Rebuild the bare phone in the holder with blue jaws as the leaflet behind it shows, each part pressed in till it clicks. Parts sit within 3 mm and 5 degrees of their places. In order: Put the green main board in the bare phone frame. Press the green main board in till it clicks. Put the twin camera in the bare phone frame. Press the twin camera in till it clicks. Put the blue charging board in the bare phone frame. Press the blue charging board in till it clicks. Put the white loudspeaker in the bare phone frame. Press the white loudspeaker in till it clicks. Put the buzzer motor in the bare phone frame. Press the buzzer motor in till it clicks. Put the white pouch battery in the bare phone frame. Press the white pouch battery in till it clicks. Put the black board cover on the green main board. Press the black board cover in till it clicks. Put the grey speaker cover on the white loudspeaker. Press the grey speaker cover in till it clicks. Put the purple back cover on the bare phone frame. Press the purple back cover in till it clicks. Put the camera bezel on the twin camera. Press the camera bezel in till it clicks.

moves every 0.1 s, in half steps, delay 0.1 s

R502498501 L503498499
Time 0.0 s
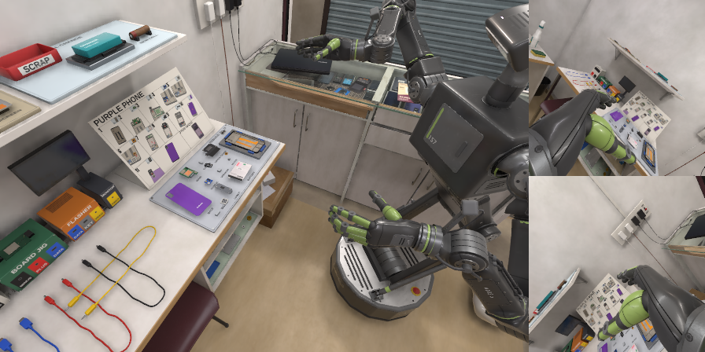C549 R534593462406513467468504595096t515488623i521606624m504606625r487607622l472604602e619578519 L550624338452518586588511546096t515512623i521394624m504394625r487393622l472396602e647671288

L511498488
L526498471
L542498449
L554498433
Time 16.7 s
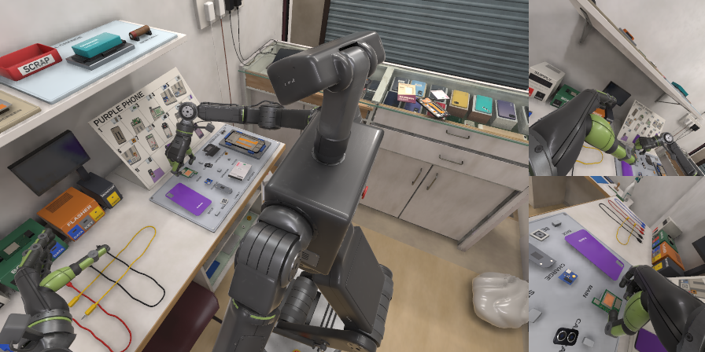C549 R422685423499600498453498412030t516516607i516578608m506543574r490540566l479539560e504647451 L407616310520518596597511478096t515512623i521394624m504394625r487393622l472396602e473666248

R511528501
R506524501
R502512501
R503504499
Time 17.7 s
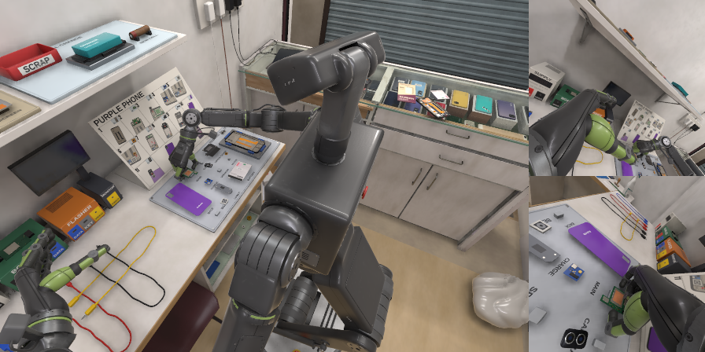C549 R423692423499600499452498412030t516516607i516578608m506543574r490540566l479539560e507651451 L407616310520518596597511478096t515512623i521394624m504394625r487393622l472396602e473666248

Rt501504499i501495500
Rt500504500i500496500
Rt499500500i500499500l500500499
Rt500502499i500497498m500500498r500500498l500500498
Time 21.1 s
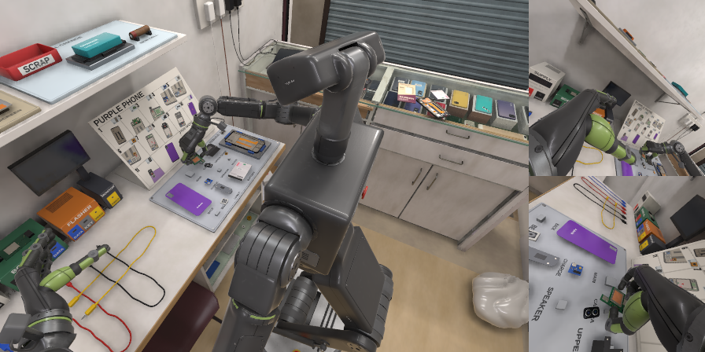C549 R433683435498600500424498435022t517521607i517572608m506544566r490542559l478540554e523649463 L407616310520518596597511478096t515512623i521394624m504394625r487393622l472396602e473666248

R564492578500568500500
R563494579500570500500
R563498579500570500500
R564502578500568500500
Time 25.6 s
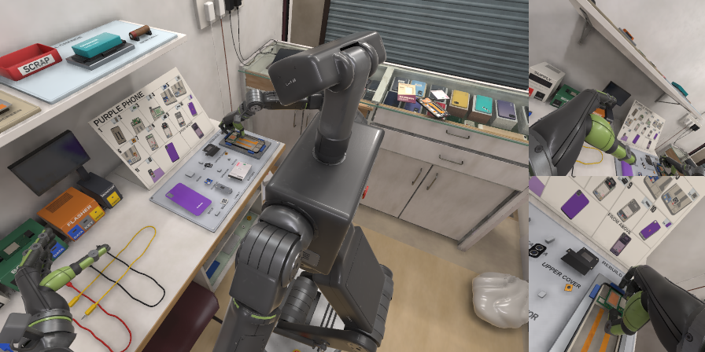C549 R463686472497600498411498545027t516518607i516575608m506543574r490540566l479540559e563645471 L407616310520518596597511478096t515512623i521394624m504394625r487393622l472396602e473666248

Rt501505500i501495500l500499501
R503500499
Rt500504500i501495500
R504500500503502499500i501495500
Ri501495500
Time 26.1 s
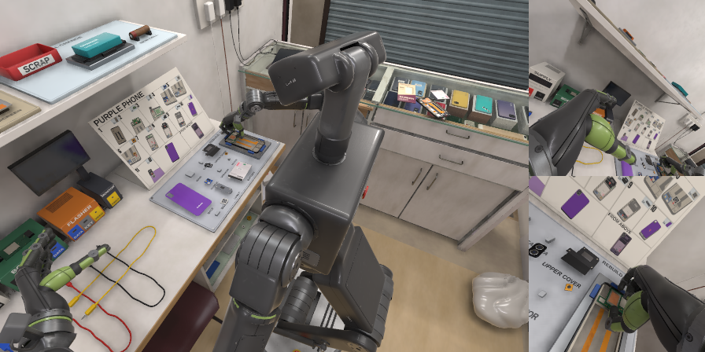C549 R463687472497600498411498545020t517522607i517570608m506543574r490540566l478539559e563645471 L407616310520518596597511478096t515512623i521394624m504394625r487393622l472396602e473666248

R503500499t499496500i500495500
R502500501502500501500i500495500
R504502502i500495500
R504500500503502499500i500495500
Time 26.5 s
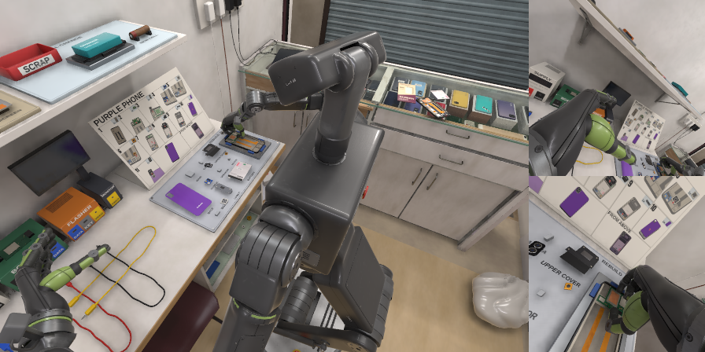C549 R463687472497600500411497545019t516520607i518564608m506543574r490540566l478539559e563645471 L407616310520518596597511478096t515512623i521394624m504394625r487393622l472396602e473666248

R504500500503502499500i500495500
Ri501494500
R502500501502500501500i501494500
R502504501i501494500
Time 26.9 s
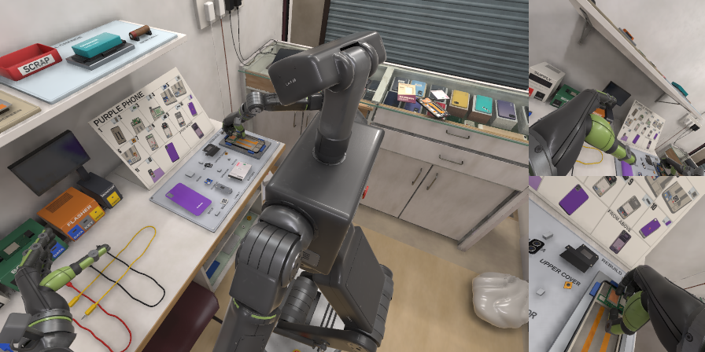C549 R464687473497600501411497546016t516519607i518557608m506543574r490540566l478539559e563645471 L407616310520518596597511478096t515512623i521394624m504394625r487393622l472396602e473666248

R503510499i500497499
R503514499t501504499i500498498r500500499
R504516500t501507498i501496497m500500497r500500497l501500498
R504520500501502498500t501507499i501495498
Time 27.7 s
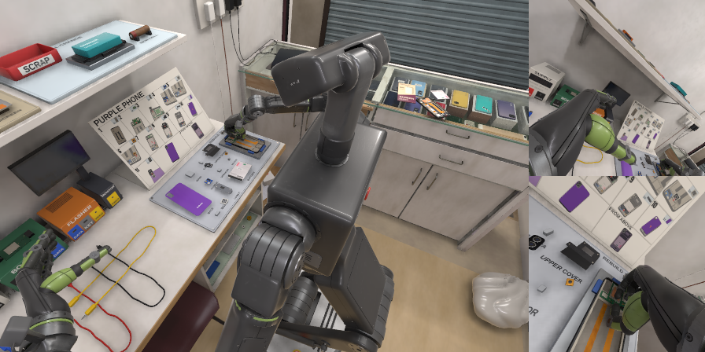C549 R465689472496600503412495547004t516526604i520548604m506543569r490540562l479540556e564646471 L408616309520518596597512478096t515512623i521394624m504394625r487393622l472396602e473666248

R495530504t501502501m500500497r500500497l500500498
hold
Rm500500497r500501497l500501498
hold
R495532504
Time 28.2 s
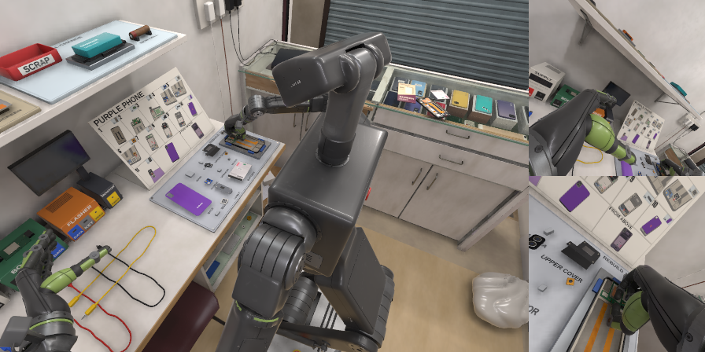C549 R465689472496600503412495547003t516527604i521546603m506543565r490540558l479540553e563646471 L408616309520518596597512478096t515512623i521394624m504394625r487393622l472396602e473666248

R495534504m500501499r500501499l500501499
R495538504
R495540504
Rm500501499r499502499l500500499
hold
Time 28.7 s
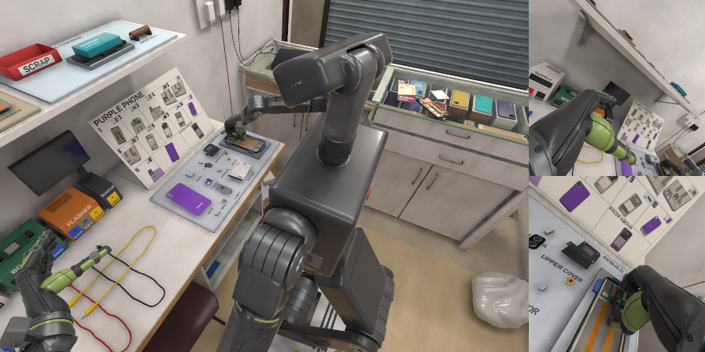C549 R465690472496600503412495547003t516527603i521546603m506544563r490541557l478542552e563646471 L408616309520518596597512478096t515512623i521394624m504394625r487393622l472396602e473666248

hold
R495544506
R495546506
R495548506
R495550506
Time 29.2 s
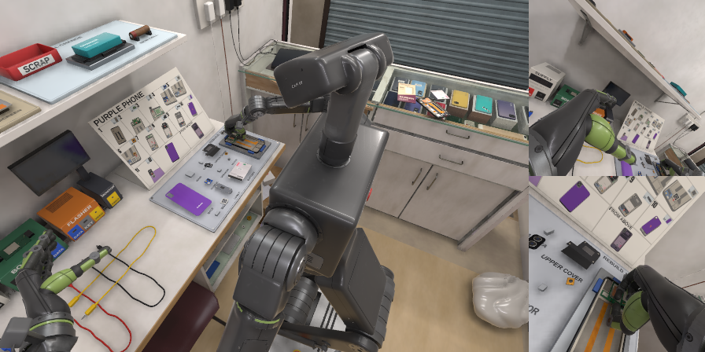C549 R465690472495600503412495547004t516527603i521546602m506545563r490543556l478542551e563646470 L408616309520518596597512478096t515512623i521394624m504394625r487393622l472396602e473666248

Rt501504503i499500503
hold
R502546501
Rt501502503
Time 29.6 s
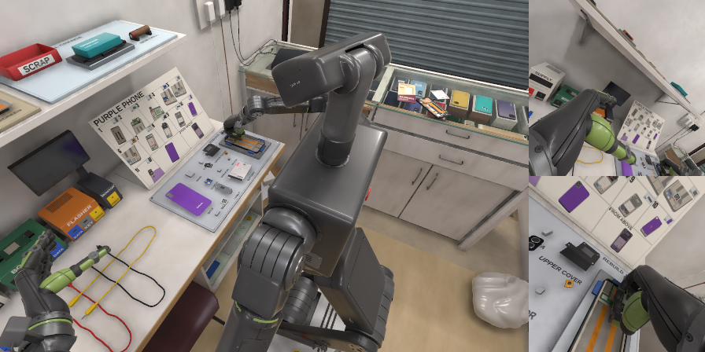C549 R464690472495600503412494547000t516533601i521545602m506545563r490543556l478542551e563647470 L408616309519518596597512478096t515512623i521394624m504394625r487393622l472396602e473666248

hold
hold
R503532504t502501503
R503516504t502498504i499506504m500500502r500499502l501500501e501494503
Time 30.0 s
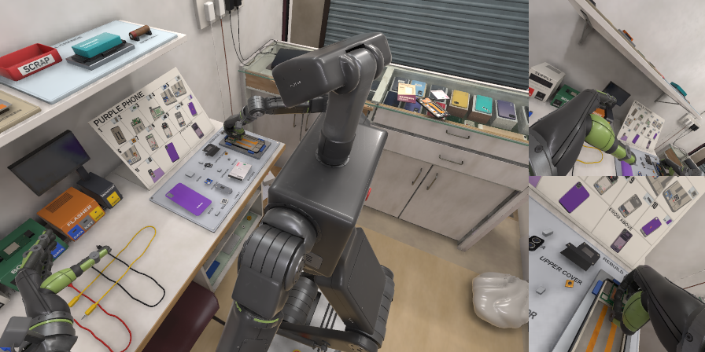C549 R464690472495600503412494547000t516534602i521546603m506545563r490543556l478542551e563647470 L408616309520518596597512478096t515512623i521394624m504394625r487393622l472396602e473666248

R501496503t501492505i497516505m500499504r500499504l501498505
R500476504499502497500t501490504i497522504m500499509r500498508l500499506
R498470504500514500500t500490503i497522502m500499505r500499505l501498507
R495476506502530501500t500495500i499511500
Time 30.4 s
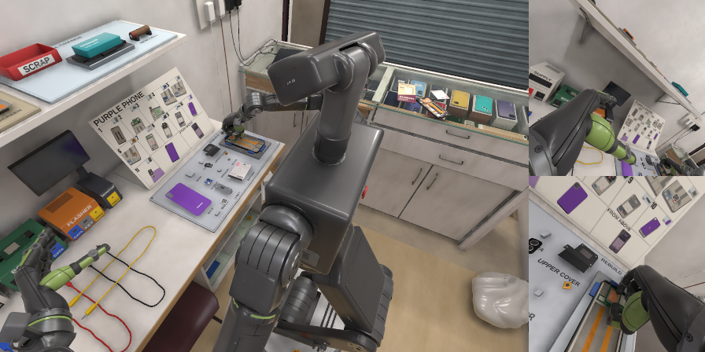C549 R464688473497600502412497547009t517528606i518560607m506544567r490541560l478540555e563645471 L407616310520518596597511478096t515512623i521394624m504394625r487393622l472396602e473666248

R491488509500546500500m500500504r500500502
R486494513500560500500l500500501
R483498516501566498500r500500502
R482500518501568498500
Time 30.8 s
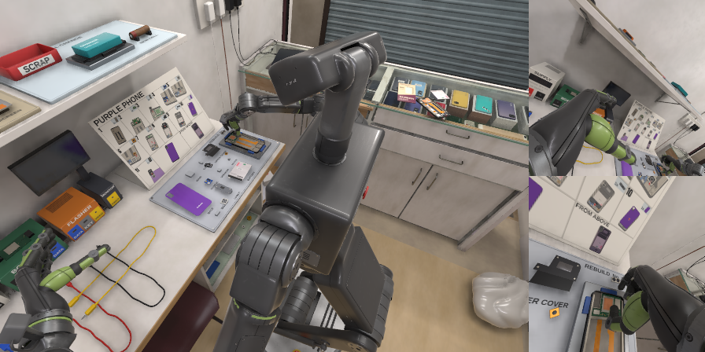C549 R461685476498600503436496577019t517523606i517571607m506544573r490541564l479539560e555649470 L407616310520518596597511478096t515512623i521394624m504394625r487393622l472396602e473666248

R484502519501568498500r500499501
R485502517501566498500
R486504515501566498500
R486504515501566498500e422506471
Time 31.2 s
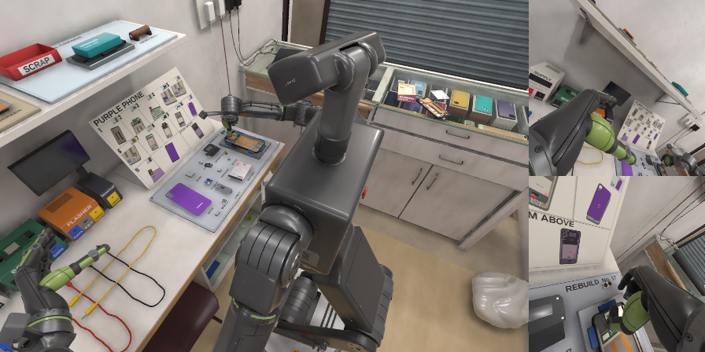C549 R457685480499600503481497598019t517523606i517571607m506544574r490540566l478539560e538655465 L407616310520518596597511478096t515512623i521394624m504394625r487393622l472396602e473666248

R485506517501566498500e424498472
R486506515501562498500e431492473
R487506511500550500500e448472491
R493502510502536501500e467456508
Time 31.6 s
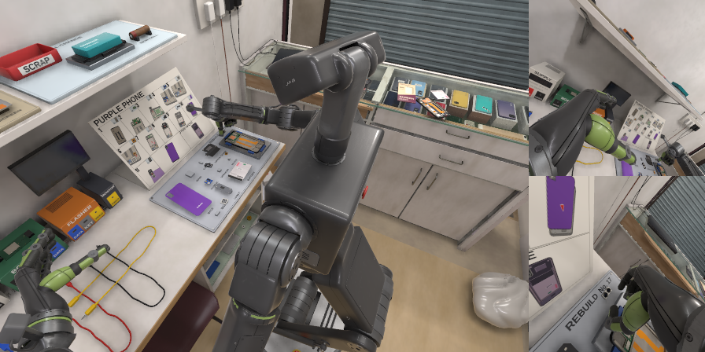C549 R453687483501600502529498596019t517523606i517571607m506544574r490540566l478539560e522655459 L407616310520518596597511478096t515512623i521394624m504394625r487393622l472396602e473666248

R501500507502520501500e482470509
R503500504
hold
hold
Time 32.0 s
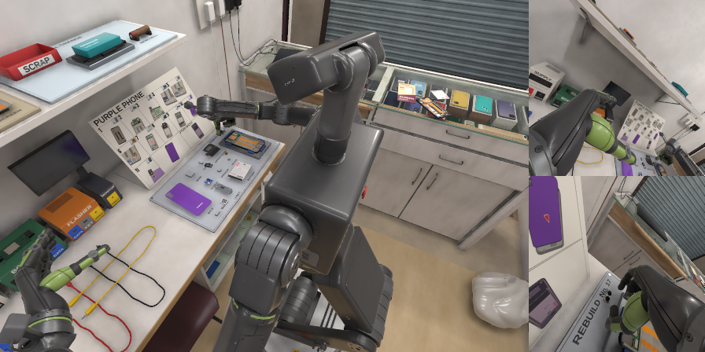C549 R452687485501600503541497591019t517523606i517571607m506544574r490540566l478539560e518649460 L407616310520518596597511478096t515512623i521394624m504394625r487393622l472396602e473666248

R495512509500494500500
R492526516502490501500
R496530512
R502526505500498500500
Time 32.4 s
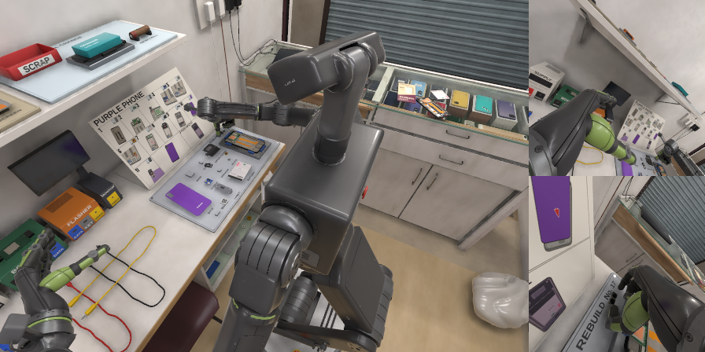C549 R451691487501600503537497593019t517523606i517571607m506544574r490540566l478539560e518650460 L407616310520518596597511478096t515512623i521394624m504394625r487393622l472396602e473666248

R504514502
hold
R504504502
hold
Rt500505501i500495501
R504502502t500504501i500499500
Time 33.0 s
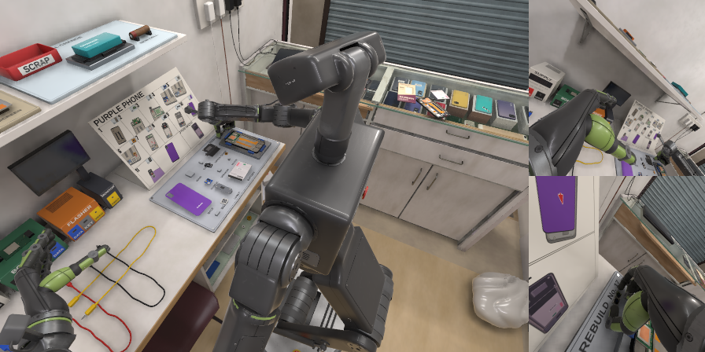C549 R451693487501600503536497593019t517523606i517571607m506544574r490540566l478539560e518651459 L407616310520518596597511478096t515512623i521394624m504394625r487393622l472396602e473666248

R504500502t500503500i500497499m500500498r500501498l501500498
Rt500502499i500498499m500500497r500500497l501500497
Rm500500497r500500497
Rm500500497r500500497l500500497
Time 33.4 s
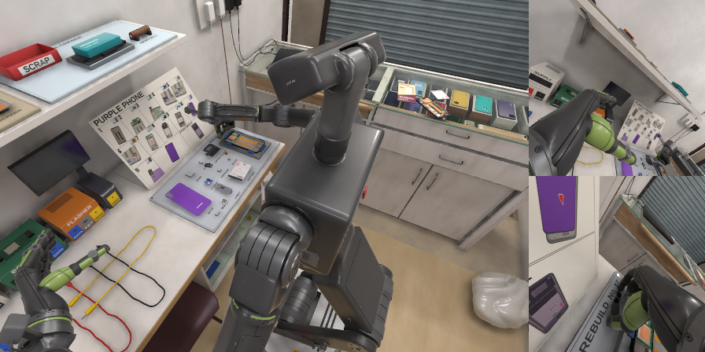C549 R451693487501600503536497593014t517527606i517568607m506544572r490540564l479539558e518651459 L407616310520518596597511478096t515512623i521394624m504394625r487393622l472396602e473666248

Rt501502500i500498500m500500497r500500497
Rm500500497r500501498l500501498
Rm500500497r500501498
R502496501t500503500i500498500l500501499
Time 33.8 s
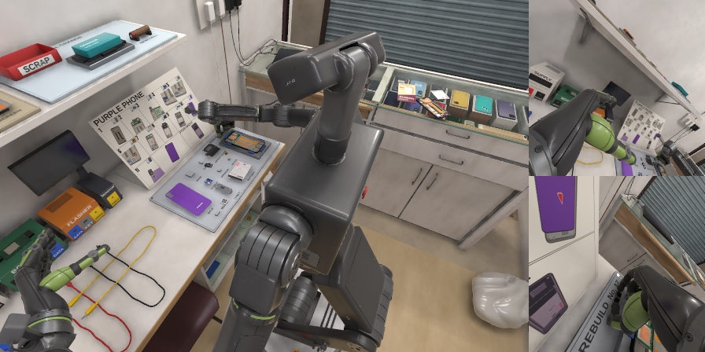C549 R451693487501600503536497593013t517528605i517567607m506544568r490540560l479539555e518651459 L407616310520518596597511478096t515512623i521394624m504394625r487393622l472396602e473666248

R502492501r500501499
R502484501i500497499
R502478501
R503476499
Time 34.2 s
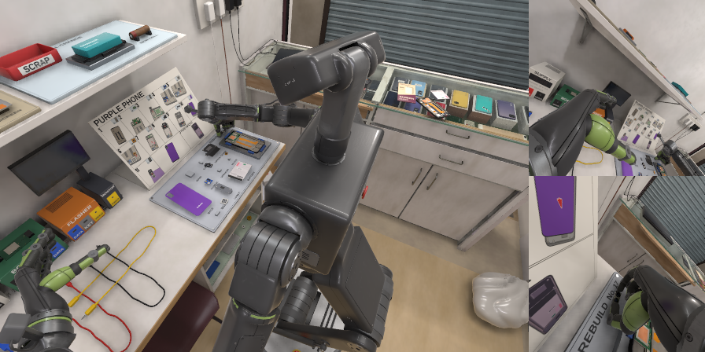C549 R451692487501600503536497593012t517528606i517566607m506544566r490541559l478540554e518650459 L407616310520518596597511478096t515512623i521394624m504394625r487393622l472396602e473666248

R503480499
R502488501
R502494501t500503499
hold
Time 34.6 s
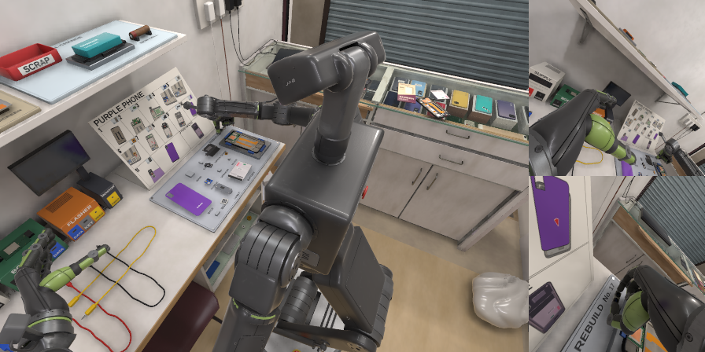C549 R451688487501600503536497593012t517528606i517566607m506544566r490542559l478540554e518649460 L407616310520518596597511478096t515512623i521394624m504394625r487393622l472396602e473666248

hold
R505494494500484500500
R509490487500466500500
R515488480499450502500e555496528
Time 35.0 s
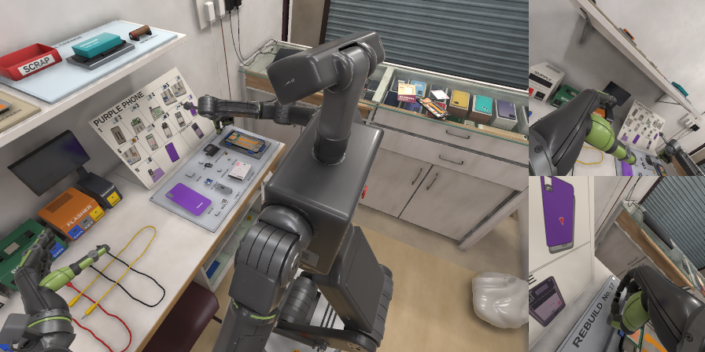C549 R451687486501600503529496596012t517528606i517566607m506544566r490542559l478540554e519649461 L407616310520518596597511478096t515512623i521394624m504394625r487393622l472396602e473666248

R514486478499440502500e562490532
R515486476499436502500
R515490474498436499500
R515490476498436499500
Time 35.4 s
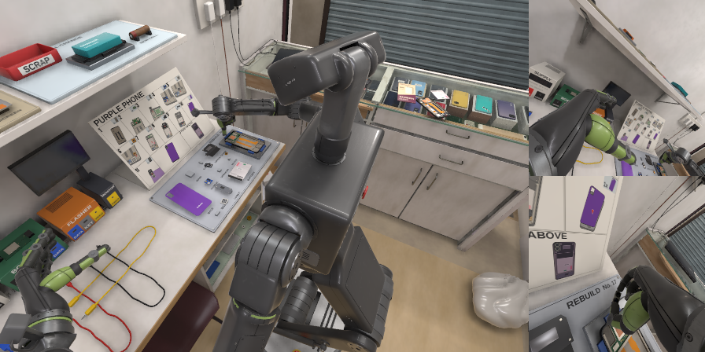C549 R454685480500600504484496599012t517528606i517566607m506544566r490542559l478540554e532648467 L407616310520518596597511478096t515512623i521394624m504394625r487393622l472396602e474666248

R513490475497436501500
R515492474499436502500
R515494474499436502500e562474516
R515496476497436501500e556472513
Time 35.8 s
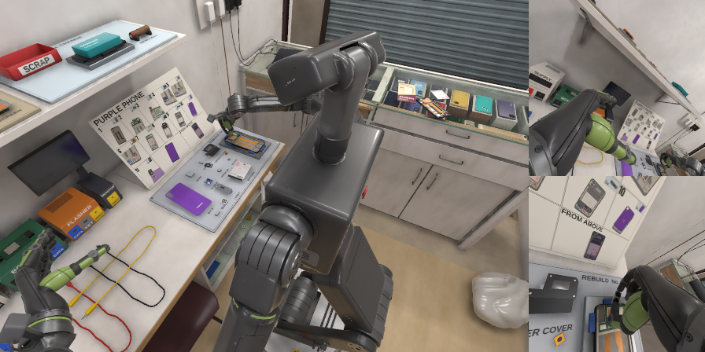C549 R457684475499600503440497580012t517528606i517566607m506544566r490542559l478540554e545645471 L407616310520518596597511478096t515512623i521394624m504394625r487393622l472396602e473666248

R512496477498440499500e548474511
R510498480500452500500
R507498486499466502500
R505500494499482502500
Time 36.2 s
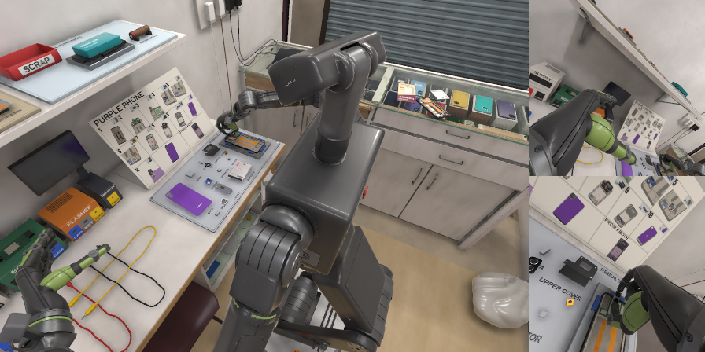C549 R459683470498600502413497550012t517528606i517566607m506544566r490542559l478540554e556640474 L407616310520518596597511478096t515512623i521394624m504394625r487393622l472396602e473666248

hold
hold
hold
R501508494498500499500
R499520488
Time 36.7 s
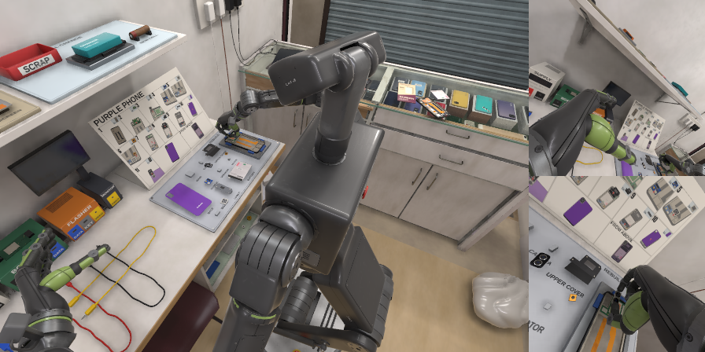C549 R459684469497600502411497545012t517528606i517566607m506544566r490542559l478540554e557639474 L407616310520518596597511478096t515512623i521394624m504394625r487393622l472396602e473666248

R500522491498500499500
R502516496
R501508498
hold
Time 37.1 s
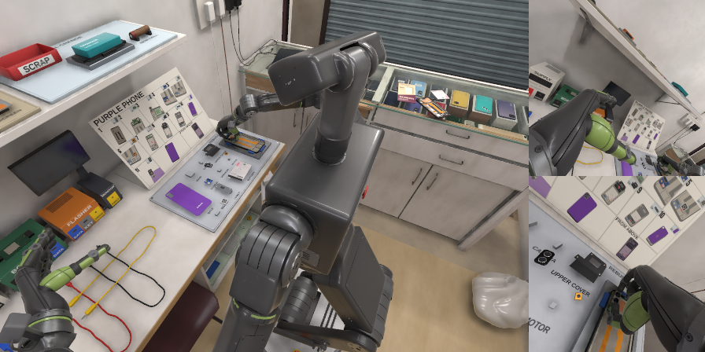C549 R459688468498600501411498545012t517528606i517566607m506544566r490542559l478540554e557641473 L407616310520518596597511478096t515512623i521394624m504394625r487393622l472396602e473666248

hold
hold
Rt500502499i500499500
Rt500499500i500499500
Rt500498500i500502500
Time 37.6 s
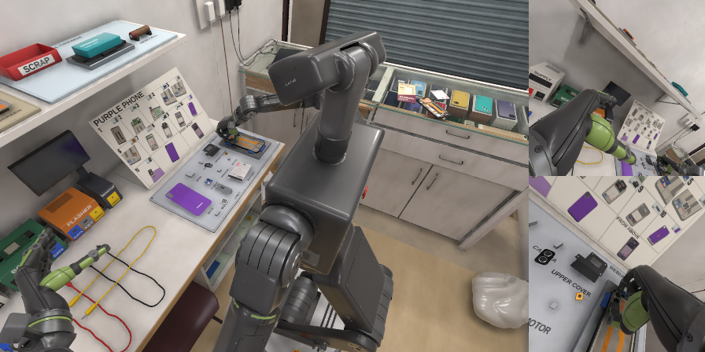C549 R459688467498600501411498545012t517528606i517566607m506544566r490542559l478540554e557641473 L407616310520518596597511478096t515512623i521394624m504394625r487393622l472396602e473666248

Rt500496501i500503500
Rt500497500
hold
R503498499m500500503r500500502l500500502
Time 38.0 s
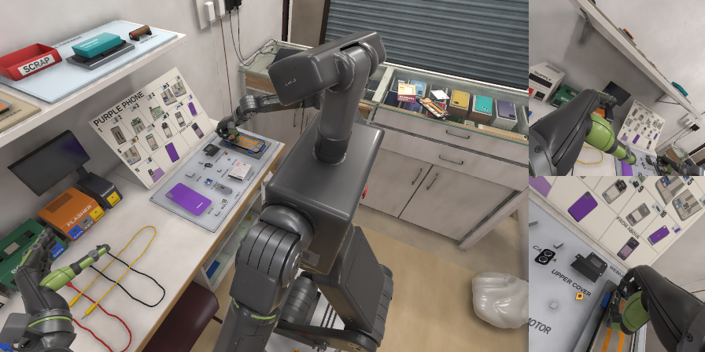C549 R459688467498600501411498545017t517525607i517569607m506544566r490542559l478540554e557641473 L407616310520518596597511478096t515512623i521394624m504394625r487393622l472396602e473666248

Rm500500505r500499504l500499504
R503496499m500500506r500499505
R502492501t500499500r500498503l501499503
R502488501m500500503r500500502
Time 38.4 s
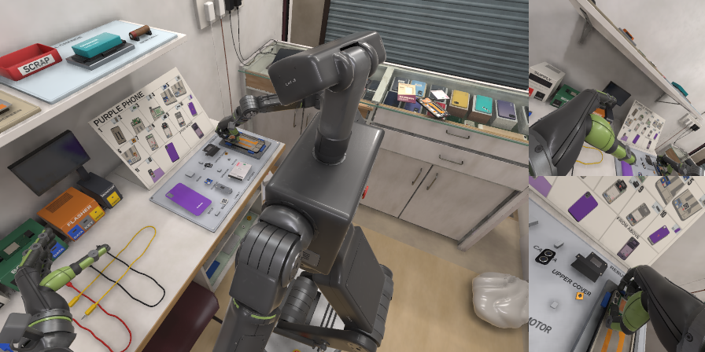C549 R459688467498600501411498545017t517525606i517569607m506544572r490540564l478539558e557641473 L407616310520518596597511478096t515512623i521394624m504394625r487393622l472396602e473666248

R503484499r500500502
R503486499l500500501
hold
hold
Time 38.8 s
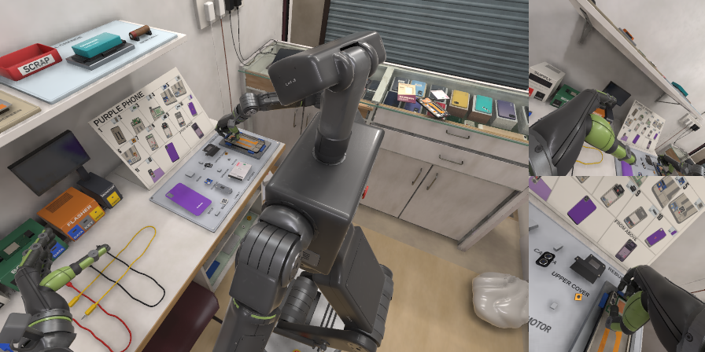C549 R459686467498600501411498545018t517524606i517569607m506544574r490540566l479539559e557640473 L407616310520518596597511478096t515512623i521394624m504394625r487393622l472396602e473666248

hold
R501498498t500505500i500496501
R499500497502502501500
R500500496i500495500
R500500496i501495500
R500500496501500503500t501502500i501495500
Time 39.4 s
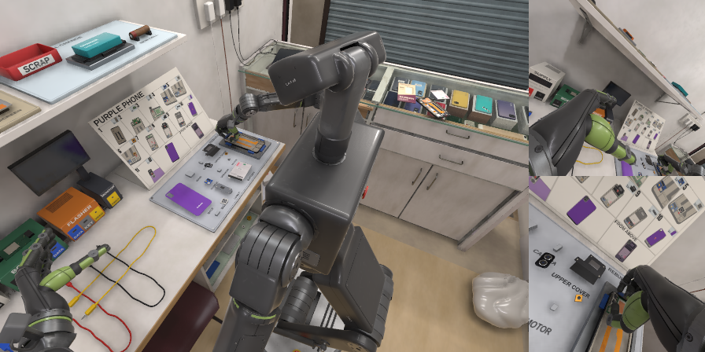C549 R459686467498600502411497546011t517528606i517565608m506544574r490540566l479539560e556641473 L407616310520518596597511478096t515512623i521394624m504394625r487393622l472396602e473666248

Ri501495500
R501500498502502501500t500503500i500495500
R502500496t499504500i500495500
R502502496t500504500i501495500
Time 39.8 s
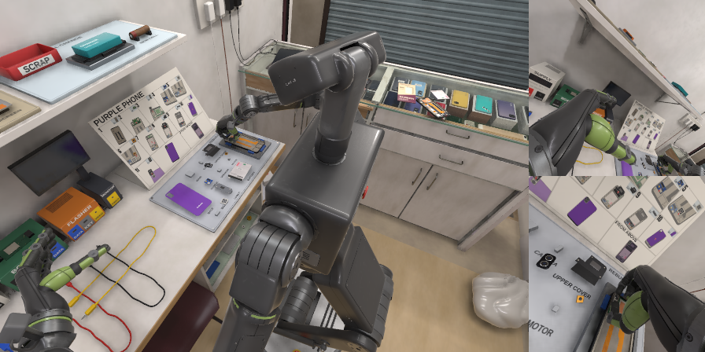C549 R458686466497600502412496547006t518531606i518559608m506544574r490540566l479539560e556641473 L407616310520518596597511478096t515512623i521394624m504394625r487393622l472396602e473666248

R503504499t500504500i501495500
R502504501t500503500i500495500
R504502502t500503500
R504500502t500503500
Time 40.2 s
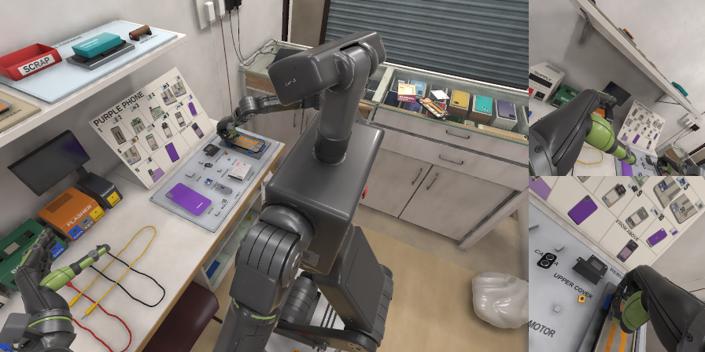C549 R458687466497600502412496547000t517536607i519553608m506544574r490540566l479539560e556642473 L407616310520518596597511478096t515512623i521394624m504394625r487393622l472396602e473666248

R504502505t500504500
R504502505t500504499
R504502505t500505499i500499499
Rt500502499i500497498
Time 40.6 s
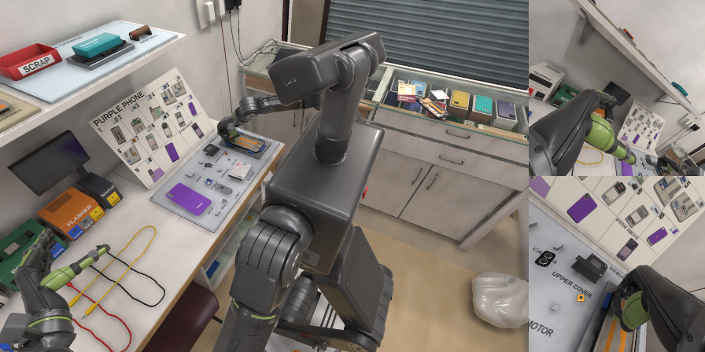C549 R459688467497600502412496547000t517539607i519552609m506544574r490540566l479539560e556641473 L407616310520518596597511478096t515512623i521394624m504394625r487393622l472396602e473666248

R504502505t501503498i501496497m500500497r500500497l500501498
Ri501495497l501500497
Rt501504498m500500497r500500497l501501497
Rt500505498i501495498m500500497r500500497l501501498
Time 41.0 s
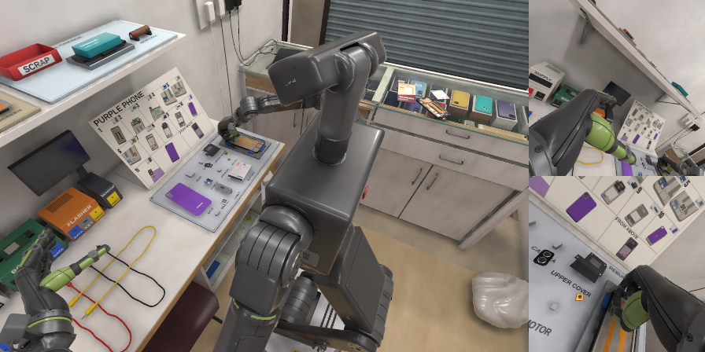C549 R459688467497600502412496547000t518540606i519551607m507544572r490540564l479539558e557641473 L407616310520518596597511478096t515512623i521394624m504394625r487393622l472396602e473666248

Rt500505497i501495497m500500497r500500497l500500498
Rt500506497i501494497m500500497r500500497l500500498
R504496502m500500497r500500497l500500498
R504492505m500500497l500501498
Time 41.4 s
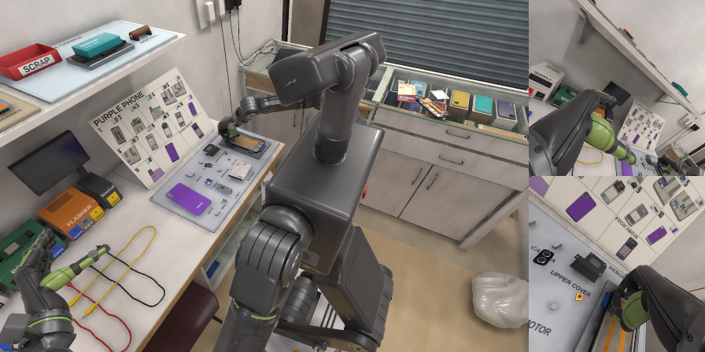C549 R459688467497600502412496547000t518540606i519550607m507544568r490540560l479540555e557641473 L407616310520518596597511478096t515512623i521394624m504394625r487393622l472396602e473666248

R504498505499502502500t501505497i501496497m500500497r500501498l500501498
R502506501499504502500t501506497i501495497m500500497r500501498l500501498
R503512499500506500500m500501498l500501498
R503516499501508498500m500501498r499501499
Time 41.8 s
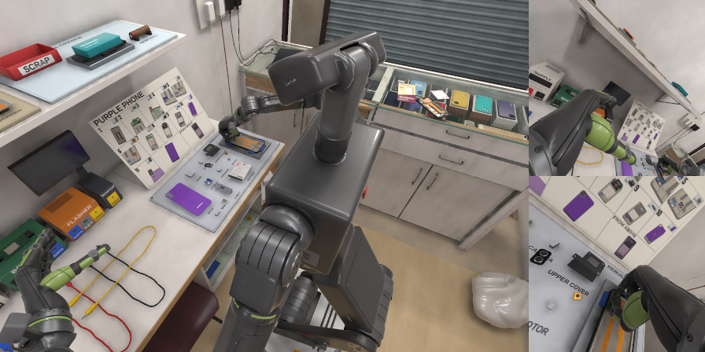C549 R459688468496600502412496548000t518540606i519550607m507544564r490541558l478541552e558641473 L407616310520518596597511478096t515512623i521394624m504394625r487393622l472396602e473666248

R503522499501508498500
R503526499501506498500r500501499
R504530500499504497500r500502499
R503530499499504497500
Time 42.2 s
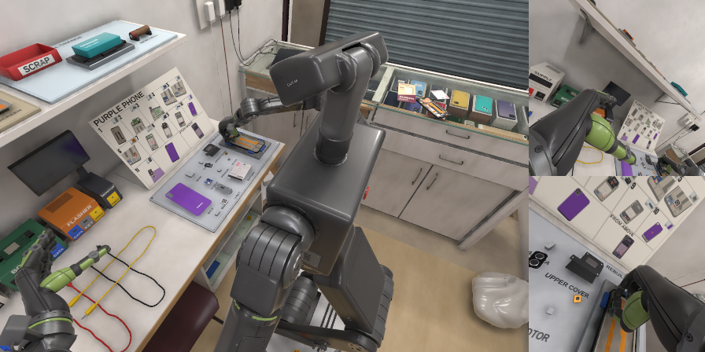C549 R459689468495600504415494553000t517540605i520550606m507545562r490542556l478542551e557642473 L407616309520518596597511478096t515512623i521394624m504394625r487393622l472396602e473666248

hold
hold
R502520501498490495500
R502508501498482495500t501501500i500501500m500500502r500499502l500499501
